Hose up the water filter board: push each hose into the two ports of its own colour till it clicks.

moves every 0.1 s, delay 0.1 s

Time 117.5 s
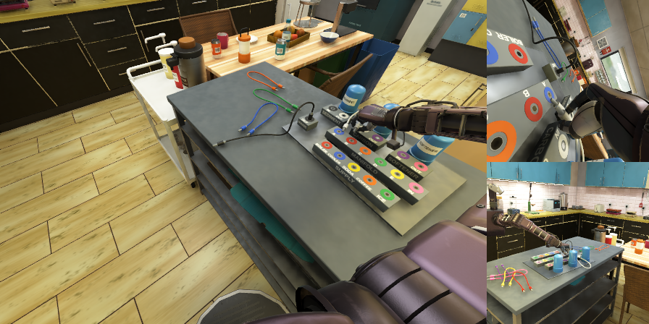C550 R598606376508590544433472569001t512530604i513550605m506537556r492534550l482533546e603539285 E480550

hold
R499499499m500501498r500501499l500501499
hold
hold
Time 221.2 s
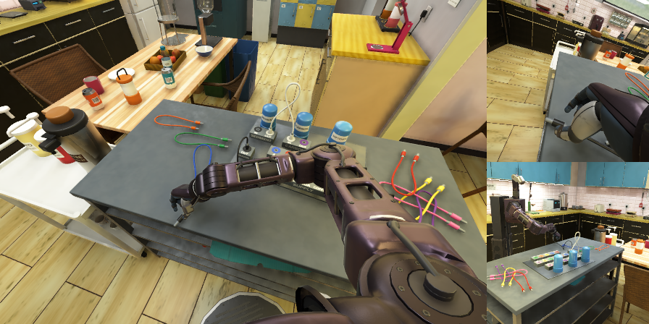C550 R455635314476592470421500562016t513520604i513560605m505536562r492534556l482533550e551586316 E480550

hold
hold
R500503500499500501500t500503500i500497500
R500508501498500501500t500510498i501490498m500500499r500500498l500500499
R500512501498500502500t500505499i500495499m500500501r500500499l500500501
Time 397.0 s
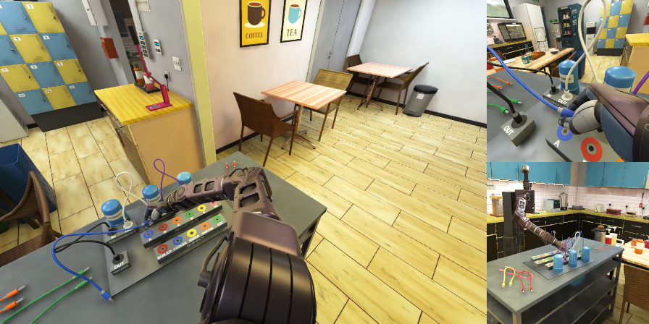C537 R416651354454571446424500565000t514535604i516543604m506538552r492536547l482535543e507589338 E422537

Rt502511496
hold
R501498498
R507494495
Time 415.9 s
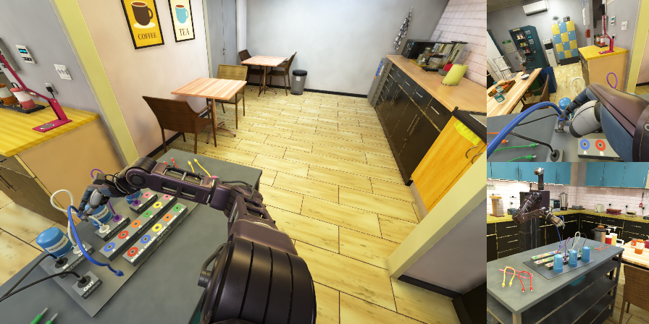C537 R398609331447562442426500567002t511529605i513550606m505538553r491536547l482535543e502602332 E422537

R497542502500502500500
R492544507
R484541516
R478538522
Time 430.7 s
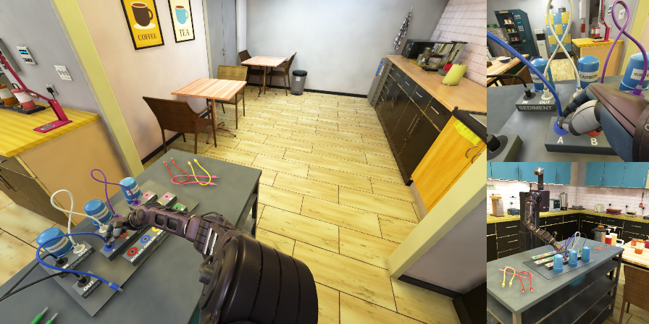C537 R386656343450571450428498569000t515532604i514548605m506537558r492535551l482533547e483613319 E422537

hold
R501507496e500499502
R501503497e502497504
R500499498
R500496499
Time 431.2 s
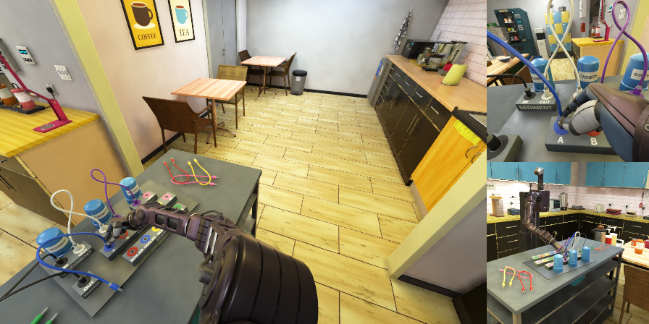C537 R387656343451571450427499569000t515533604i514548606m506537558r492535551l482533547e484612320 E422537

hold
R501497499
hold
Rm500500499r500500499l500501499
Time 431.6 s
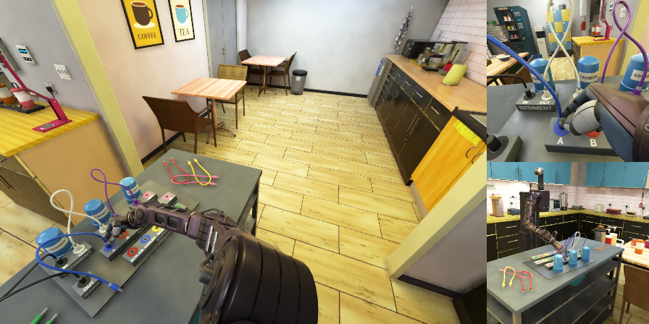C537 R387655342452572450427500569000t512534604i513547605m506537558r492535551l482533547e485611320 E422537

R500499498
hold
Rt501502499i501496498
Rt501496501i500502500m500500502r500500502l500500501
Rt501488502i499508501m499500504r500499503l500500502
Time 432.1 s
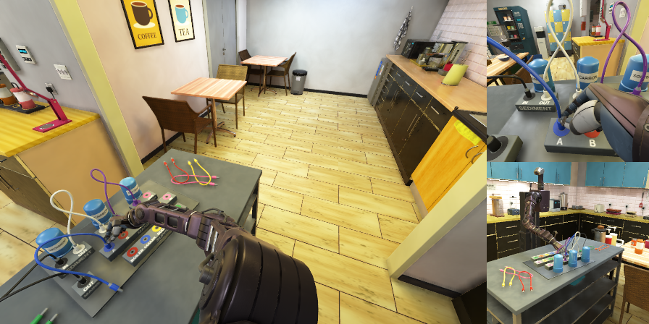C537 R387655342452572450427500569000t512537603i514546605m506537557r492535551l482534546e485611320 E422537

Rt501486502i499511501m499500504r500498503l500499504
Rt500487501m500499503r500499503l501498503
Rt500493500m500500502l501499502
hold
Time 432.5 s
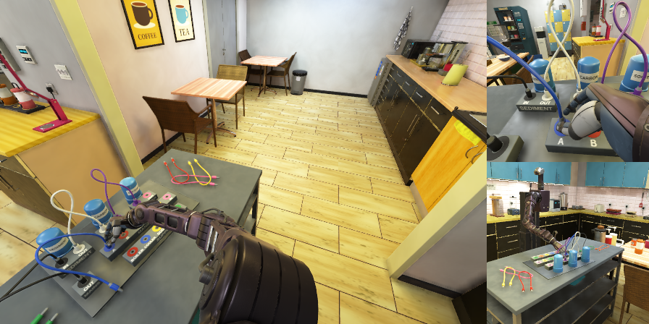C537 R387655342452572450427500569009t513524605i513555606m505536561r492533554l482533549e485611320 E422537

Rr500501501
R503497500t500498500i500502500
R507493502
R515487502
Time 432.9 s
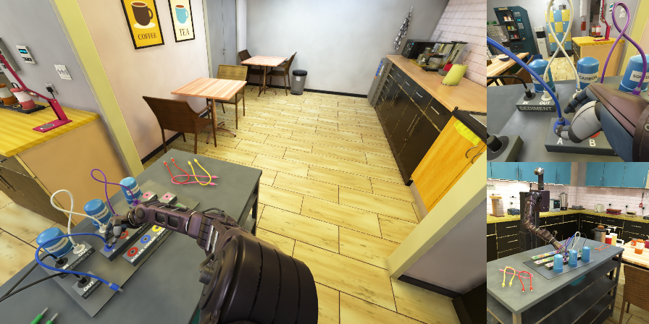C537 R389654343452572450427500569015t513520604i513558606m505537563r492534556l483533550e487611321 E422537

R526480501
R536476498
R542475494
R543477490
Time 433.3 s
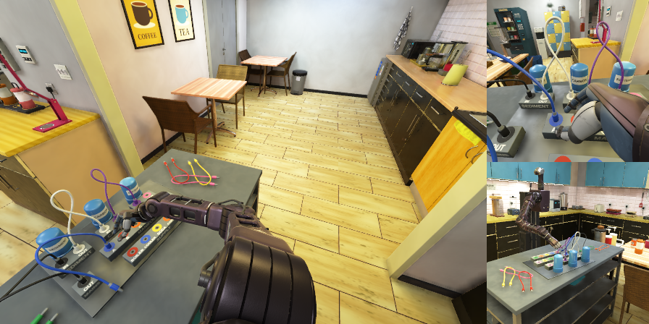C537 R400647343452572450428500569016t513520604i513559606m505537563r492534556l483533550e498609326 E422537

R544478488
R544478486
R544479486
R543480485
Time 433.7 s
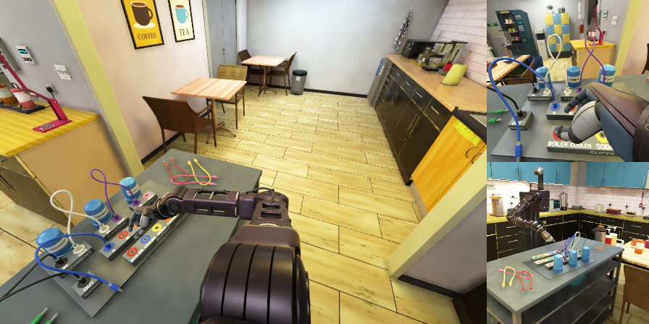C537 R418637338452572450428499569016t513520604i513559606m505537563r492534556l483533550e519602330 E422537

R543480485
R541482486
R534486488
R524491491
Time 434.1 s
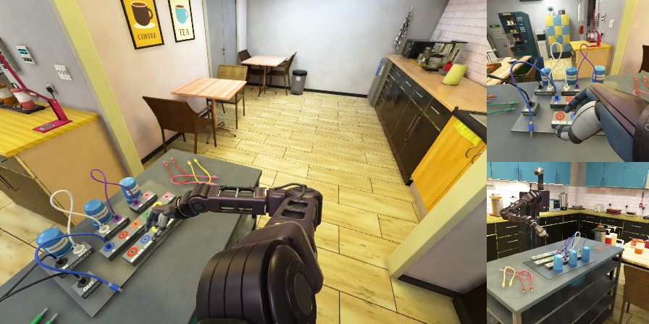C537 R436629333452572450427499569016t513520604i513559606m505537563r492534556l483533550e538595327 E422537

R510496496
R502499499
hold
hold
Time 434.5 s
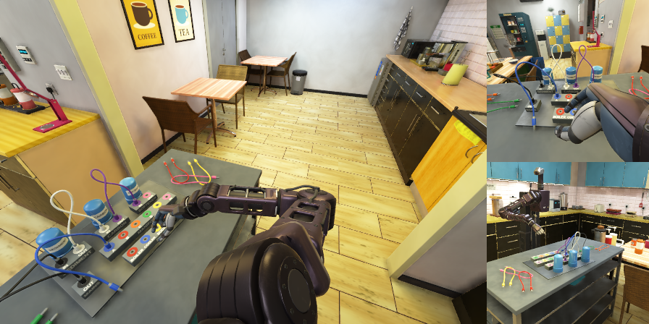C537 R440628331452572450427500569016t513520604i513559606m505537563r492534556l483533550e544594324 E422537

R499500499
hold
R498501498
hold
R498500499
hold
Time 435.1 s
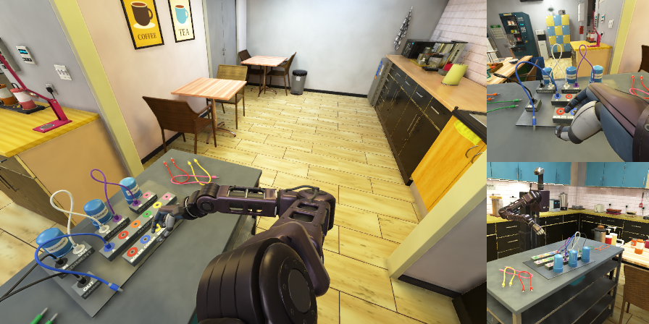C537 R440628331452572450427500569016t513520604i513559606m505537563r492534556l483533550e544594324 E422537

R499500499
hold
B501506497
B502518493
B503532487
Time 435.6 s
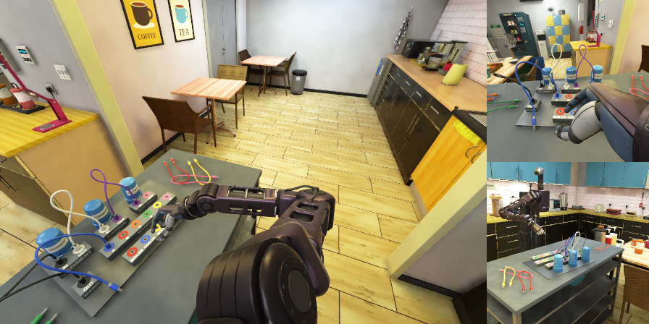C537 R440628330452572449427500569016t513520604i513559606m505537563r492534556l483533550e543594321 E422537

B504544482
B505554478
B506560476
B507561476
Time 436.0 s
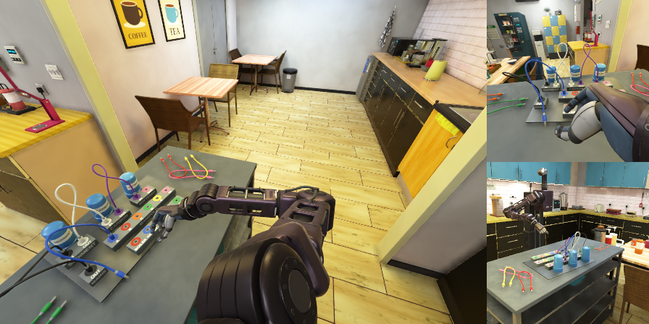C537 R440628330452572450427500569016t513520604i513559606m505537563r492534556l483533550e543594323 E422537

B507559476
B506553478
B504545481
B503534486
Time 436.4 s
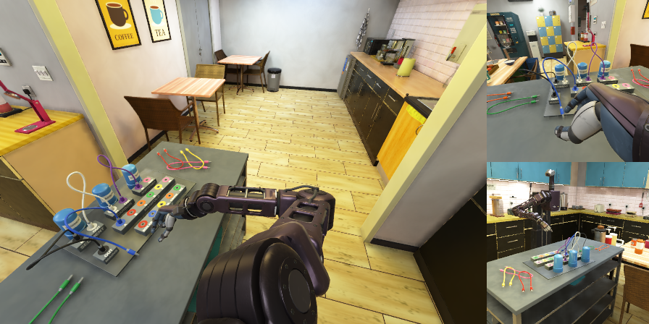C537 R440628331452572450427500569016t513520604i513559606m505537563r492534556l483533550e544594325 E422537

B502521491
B501508497
hold
hold
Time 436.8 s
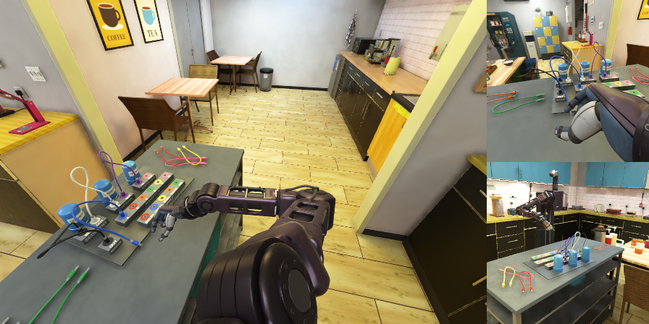C537 R440628332452572450427500569016t513520604i513559606m505537563r492534556l483533550e544594325 E422537

hold
hold
hold
hold
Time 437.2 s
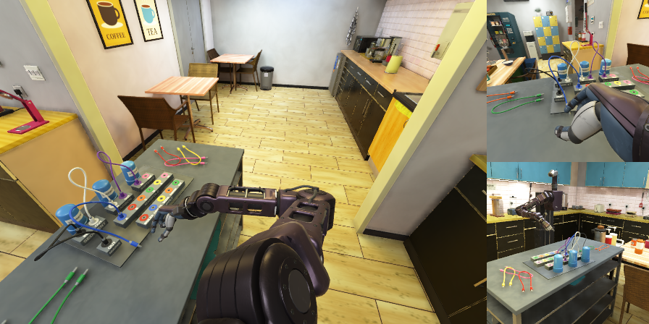C537 R440628331452572450427500569016t513520604i513559606m505537563r492534556l483533550e544594324 E422537

hold
hold
hold
R498500499
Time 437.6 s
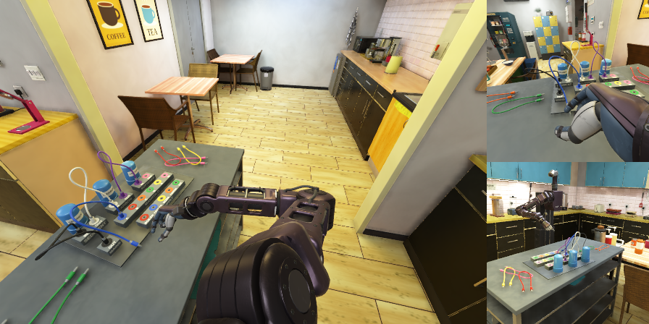C537 R440628331452572450427500569016t513520604i513559606m505537563r492534556l483533550e544594324 E422537

R492504502500503497500
R485509506500506493500
R475516512500508489500
R466522517499510488500
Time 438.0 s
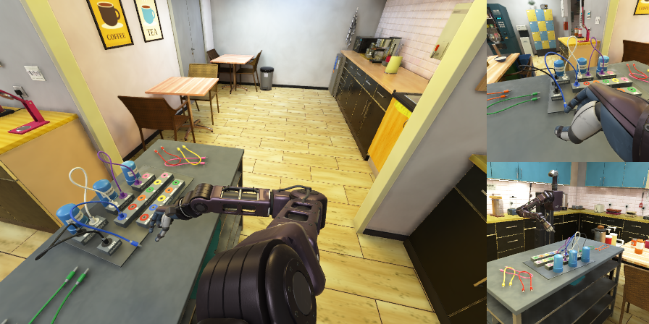C537 R436631333454575452431505573016t513520604i513559606m505537563r492534556l483533550e540596325 E422537

R461524521499510488500
R461525521499510489500
R462525521499510489500
R463525520498510488500
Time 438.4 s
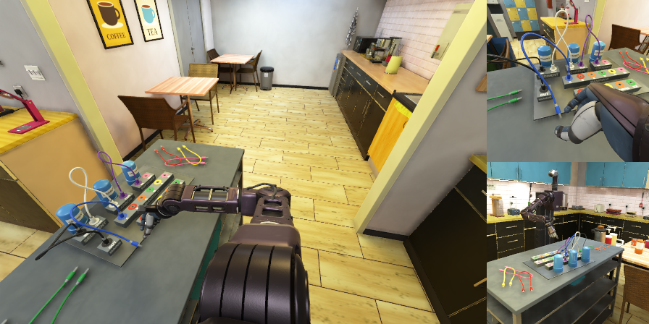C537 R421642342461581456444517581016t513520604i513559606m505537563r492534556l483533550e521599331 E422537

R467521517497511488500
R473517512497511487500
R481514507496511487500
R487512503496511488500
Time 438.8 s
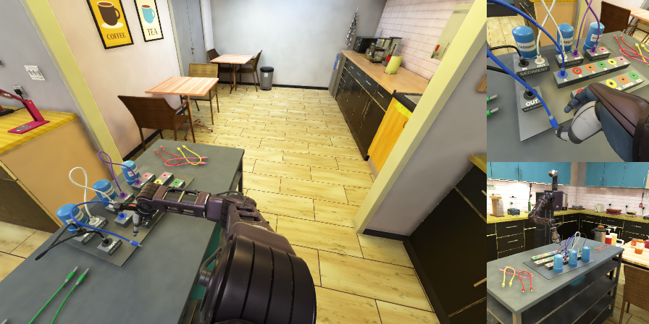C537 R408650350470585457462530587016t513520604i513559606m505537563r492534556l483533550e499604329 E422537

R492514499496510490500
R494517497497508492500
R496516496499504495500
R498512496500501498500
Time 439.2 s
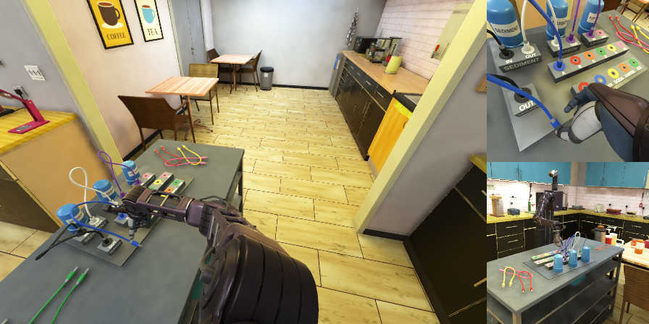C537 R405658350476587456479540589016t513520604i513559606m505537563r492534556l483533550e485606325 E422537

R499506498
hold
hold
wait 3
R502499499
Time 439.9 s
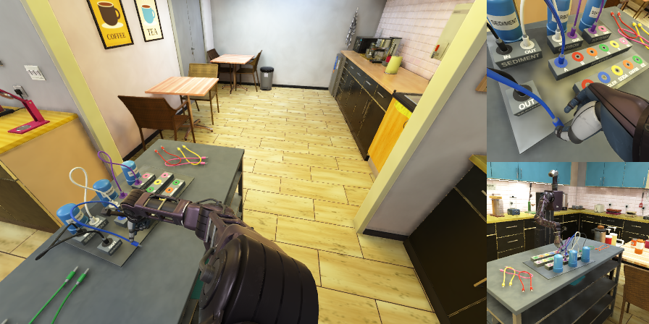C537 R404660349476587456479540589016t513520604i513559606m505537563r492534556l483533550e484607324 E422537

hold
hold
hold
R500502497500500501500t500501500i500498499
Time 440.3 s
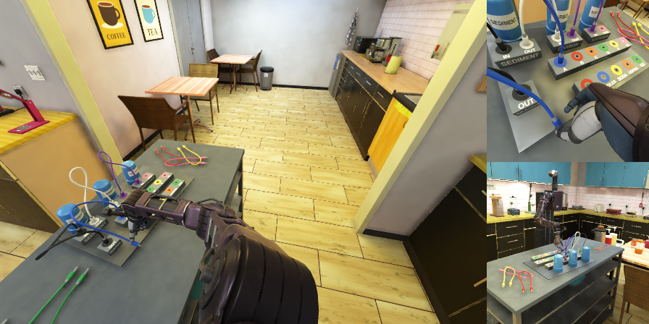C537 R405659349476587456479540589016t513520604i513559606m505537563r492534556l483533550e485607325 E422537

R500506495500500503500t500502500
R500510494500499503500
R499512494500499503500i499500500
R499511495
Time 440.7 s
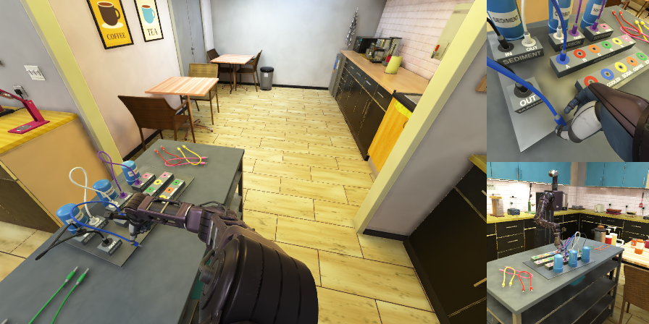C537 R404663348474586456477539589013t513521604i513557605m505537563r492534556l483533550e486608324 E422537

R500508496
R500505497
hold
hold
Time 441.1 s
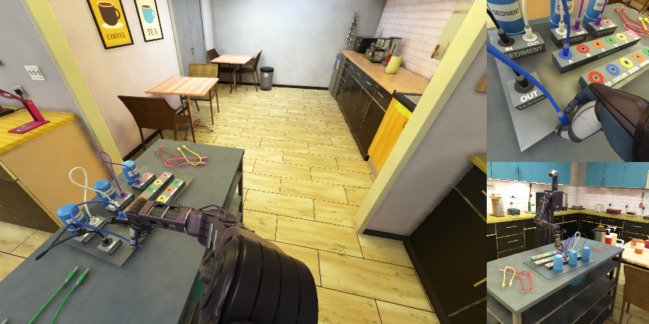C537 R404666347473585456476539589013t513521604i512557605m505537563r492534556l483533550e485610322 E422537

hold
hold
R500499499t500504500i500496500
hold
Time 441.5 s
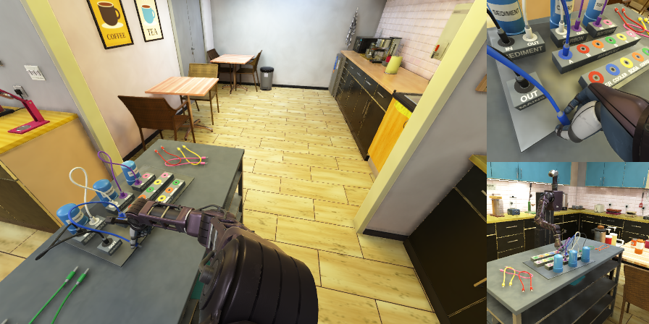C537 R404666347473586456476539589012t513522604i512557605m505537563r492534556l483533550e485610322 E422537

Rt500504500
Rt500504500i501496500
Rt500504500
Rt500504500i501496500
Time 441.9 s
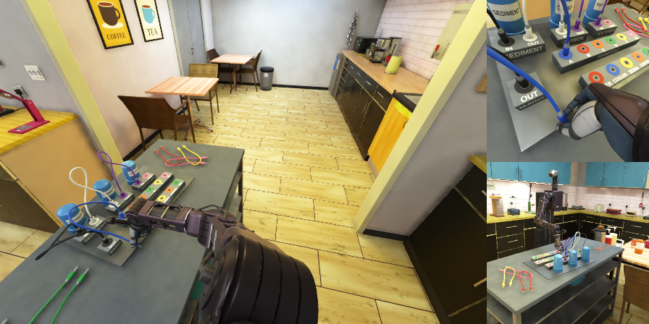C537 R404666347473585456476539589006t513526604i513552605m505537562r492534556l483533550e485610322 E422537

Rt500499500i500499500
Rt500507498i500493498m500500499r500500499
Rt501514495i502487495m500500497r500500497l500500498
Rt502520493i503483493
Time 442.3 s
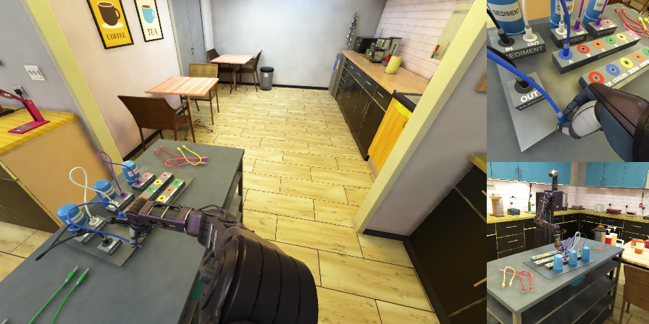C537 R404666347473585456476539589004t513527604i513551605m505537562r492534555l483533550e485610322 E422537

Rt502518493m500500497
Rt502518493i502483493m500500497r500500498l501500498
R501497500i502483493r500500498
R501494501m500500497r500500498l501500498
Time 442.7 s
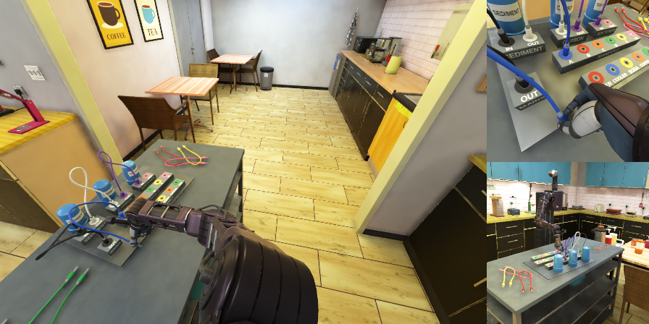C537 R404666347473585456476539589002t513529604i513550605m505537558r492534552l483533547e485610322 E422537

R502489502r500500498l500500498
R502484502
R502486502m500500498r499500498l500500498
R501492501
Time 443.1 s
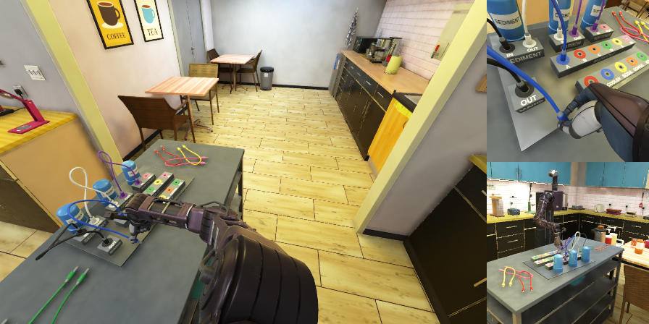C537 R405661348473586456476539589002t512529604i513550605m505537556r492534550l483533545e487609324 E422537

hold
Rm500501498r500501499l500501499
hold
Rt503523490i504477489r500501499
Rt504525489i505475488r500501499l500501499
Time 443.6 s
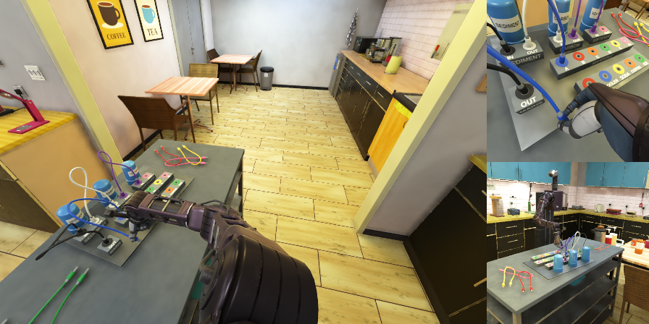C537 R405660348473585456476539589002t512529604i513550605m505538553r492534548l482534544e487608324 E422537

Rt504526488i505475487
Ri504475487r500501499
R501496500501501502500
R502490502501502504500
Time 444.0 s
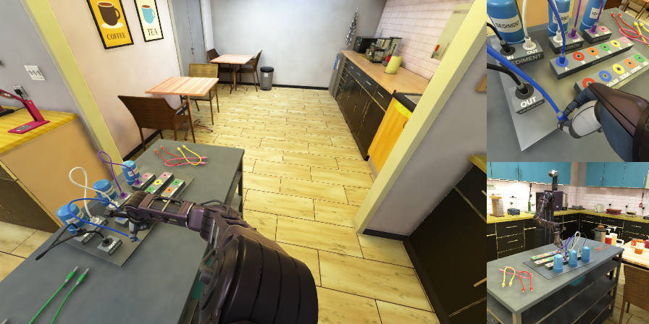C537 R405660348473585456476539589002t513529604i513550605m505538553r492535547l482535543e487608324 E422537

R503485504501504508500
R503482506501507512500
R504480508501508514500
R504479511502508515500
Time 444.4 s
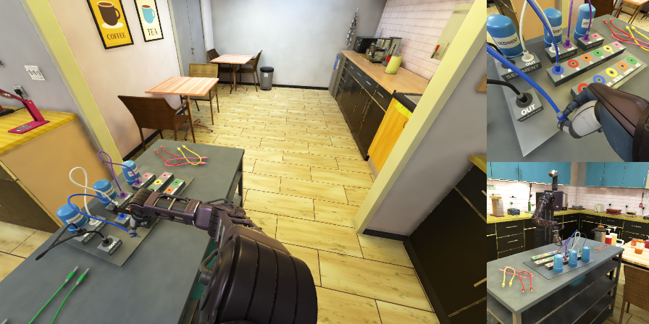C537 R405655351461583459478535591002t513529604i514550605m505538553r492535547l482535543e493608326 E422537

R504481516503509515500
R505486522503509515500
R506491530504509515500
R506495537504508515500
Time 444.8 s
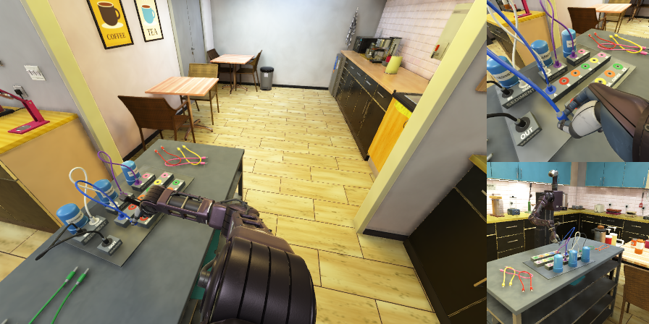C537 R406647358439573468483527595002t513529604i514550605m505538553r492535547l482535543e501609326 E422537

R506498540505508515500
R506500537506509515500
R505502531506509514500
R504502524506509514500
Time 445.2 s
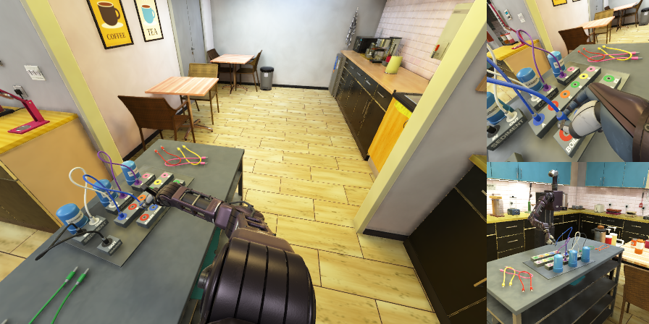C537 R408645375422560481490517598002t512529604i514550605m505538553r492535547l482535543e503611324 E422537

R503502516507509514500
R502504510507510514500
R502507505507509513500
R501511503507508512500
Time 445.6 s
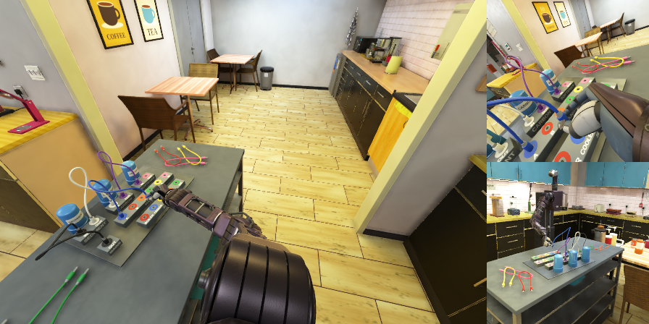C537 R409646383410543497500507600002t512529604i514550605m505538553r492535547l482535543e500617318 E422537

R501513501505506509500
R500513500
R500508500
Rt507526488r500501500
